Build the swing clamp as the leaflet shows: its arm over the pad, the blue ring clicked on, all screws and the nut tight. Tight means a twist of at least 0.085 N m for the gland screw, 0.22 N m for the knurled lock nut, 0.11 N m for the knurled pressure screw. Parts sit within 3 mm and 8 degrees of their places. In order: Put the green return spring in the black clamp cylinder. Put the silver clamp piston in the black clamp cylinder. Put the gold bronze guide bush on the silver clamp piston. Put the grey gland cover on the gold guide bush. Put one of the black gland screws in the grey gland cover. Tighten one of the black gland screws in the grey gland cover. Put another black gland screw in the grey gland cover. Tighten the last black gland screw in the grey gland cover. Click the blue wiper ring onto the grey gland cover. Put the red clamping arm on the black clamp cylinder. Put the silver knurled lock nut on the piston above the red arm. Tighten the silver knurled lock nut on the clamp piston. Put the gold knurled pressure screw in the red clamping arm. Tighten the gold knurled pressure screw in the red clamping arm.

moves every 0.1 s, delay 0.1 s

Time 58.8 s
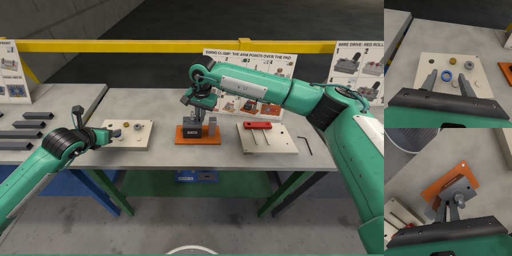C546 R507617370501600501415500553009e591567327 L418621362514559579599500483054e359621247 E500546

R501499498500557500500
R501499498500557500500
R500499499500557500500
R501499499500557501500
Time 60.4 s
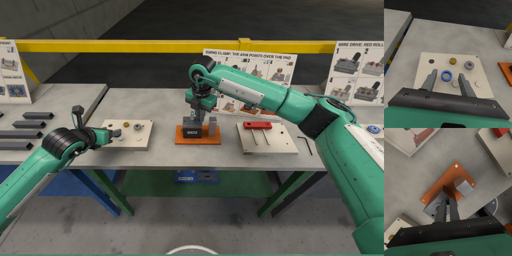C546 R507617370501600500575500434009e589576327 L418621362514559580599500483054e359621247 E500546

R502499499500556500500
R502499499500557501500
R502499499500553501500
R502499499500534500500
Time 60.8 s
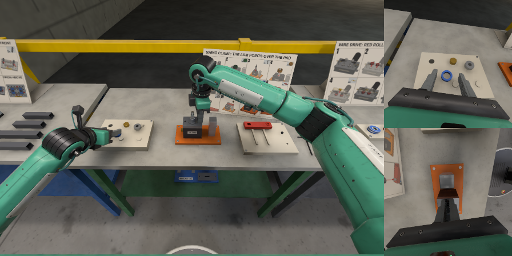C546 R507617370500600501502501400009e589579327 L418621362514559579599500483054e359621247 E500546

R502499499500512500500
hold
hold
hold
R502499499500500499514
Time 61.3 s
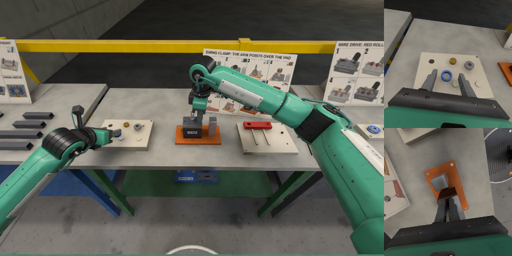C546 R507617370500600501482501402009e588580326 L418621362514559580599500483054e359621247 E500546

R502499499500500499504
hold
hold
R500499499500487500500
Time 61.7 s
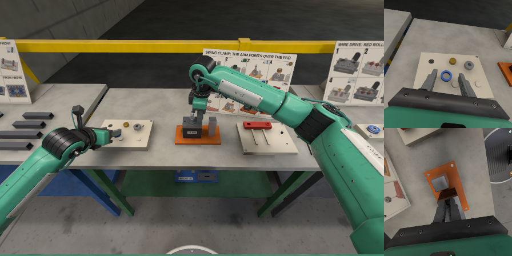C546 R507617370501600501482501402013e588580326 L418621362514559580599500483054e359621247 E500546

R500499499500465500500
R501499499500450500500
R501499499500444500500
R501499499500444500500
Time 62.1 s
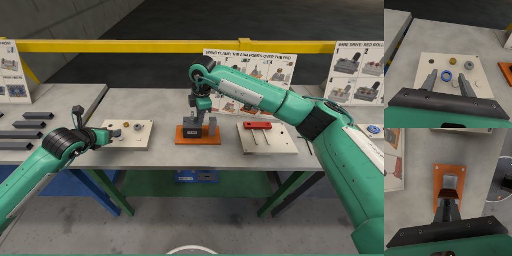C546 R507617370501600500543500410013e588577327 L418621362514559580599500483054e359621247 E500546

R501499499500444500500
R501499499500443500500
R501499498500442500500
R501499498500443501500
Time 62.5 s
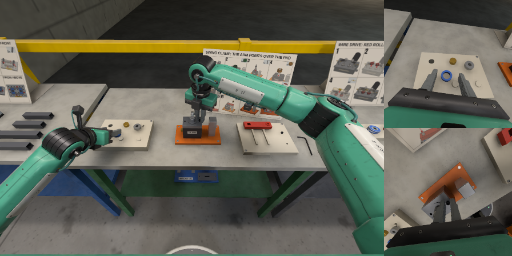C546 R507617370501600500592499461013e589575327 L418621362514559580599500483054e359621247 E500546

R501498499500443501500
R501499499501443500500
R500499499501444500500
R500499499500444500500
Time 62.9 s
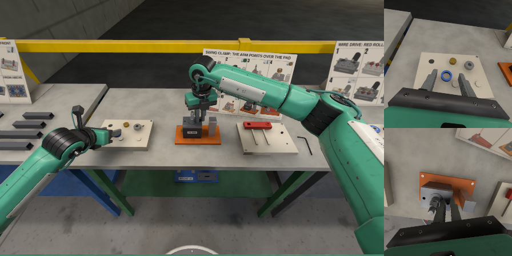C546 R507617369501600501591499541013e590572327 L418621362514559580599500483054e359621247 E500546

R501499499500443500500
R501499499500443500500
R501498499500443500500
R501499499500443500500
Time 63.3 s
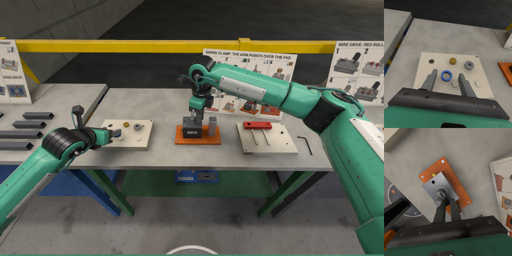C546 R507617370501600500531499595013e590570328 L418621362514559580599500483054e359621247 E500546

R501499499500444500500
R501499499500443500500
R501499499500443501500
R501499499500444501500
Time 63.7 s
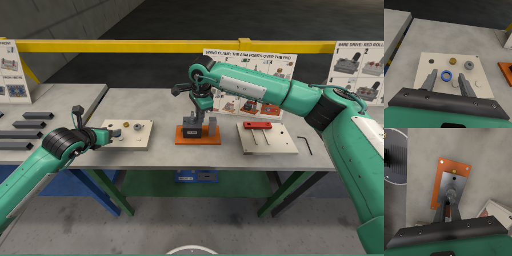C546 R507617370501600500443500582013e590568328 L418621362514559580599500483054e359621247 E500546

R501499499500443500500
R501499499501443500500
R500499499501443500500
R501499499500443500500
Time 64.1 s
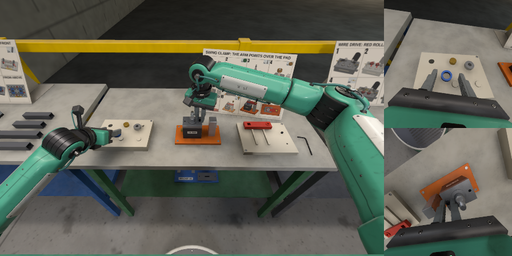C546 R507617370500600501401500514013e591567328 L418621362514559580599500483054e359621247 E500546

R501499499500443500500
R501499499500443500500
R501499499501443500500
R501499499501456500500
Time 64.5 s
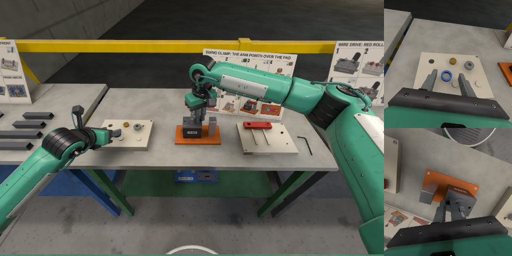C546 R507617370500600500417500444013e591566328 L418621362514559580599500483054e359621247 E500546

R501499499500478500500
hold
hold
hold
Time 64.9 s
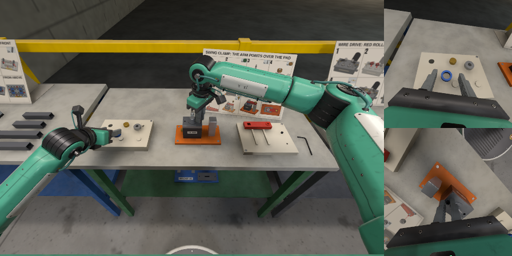C546 R507617370500600500437500422013e591565328 L418621362514559580599500483054e359621247 E500546

R501499499500500500487
hold
hold
hold
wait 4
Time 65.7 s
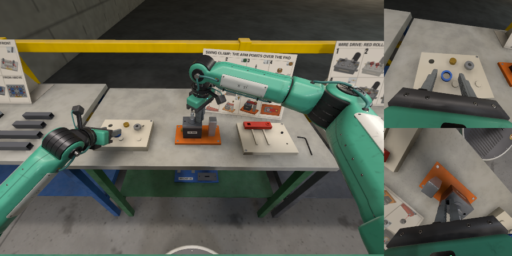C546 R507617370500600500437500422008e591565328 L418621362514559580599500483054e359621247 E500546

R501499498500512500500
R501499498500534500500
R501499498500550500500
R501499498500556500500
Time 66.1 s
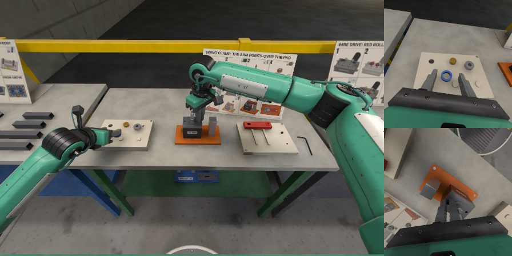C546 R507617370501600500422501438008e591565328 L418621362514559579599500483054e359621247 E500546

R501499498500557500500
R501499498500557500500
R501499498500557501500
R501499498500557501500
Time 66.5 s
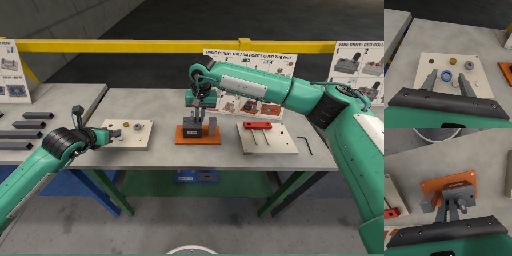C546 R507617370501600501403501525008e591567328 L418621362514559579599500483054e359621247 E500546

R501499498499557501500
R500499498499556501500
R500499498500558500500
R501499498500556500500
